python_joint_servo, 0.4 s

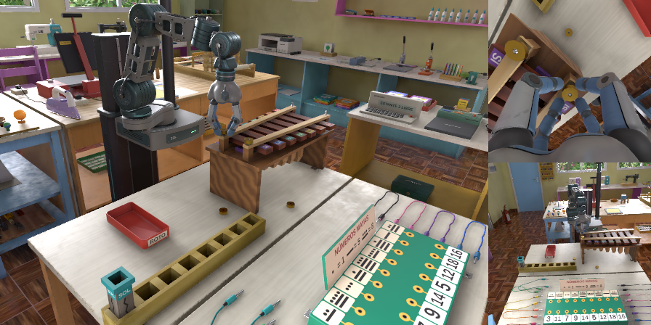R joints 64 -76 12 94 0 73 -165, 501 -70 258, 0 0 -100, -100 5 0, 35, tips 0 -27 158, 27 0 157, 0 27 158, -27 0 157. Torso joints 566. Base. Camera 1201 -846 642, -56 71 -44, 77 63 5
arm.servo_j([1.109, -1.319, 0.215, 1.646, 0.001, 1.282, -2.885])
arm.gripper.move(0.035)
arm.move_thumb(0.000, -0.027, 0.158)
arm.move_index(0.027, 0.000, 0.157)
arm.move_middle(0.000, 0.027, 0.158)
arm.move_ring(-0.027, 0.000, 0.157)
torso.move(0.566)
base.move(0.000, 0.000, 0.000)

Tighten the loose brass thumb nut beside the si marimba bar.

arm.servo_j([1.106, -1.316, 0.213, 1.649, 0.002, 1.281, -2.834])
arm.gripper.move(0.025)
arm.move_thumb(0.000, -0.021, 0.158)
arm.move_index(0.022, 0.000, 0.157)
arm.move_middle(0.000, 0.022, 0.158)
arm.move_ring(-0.022, 0.000, 0.157)
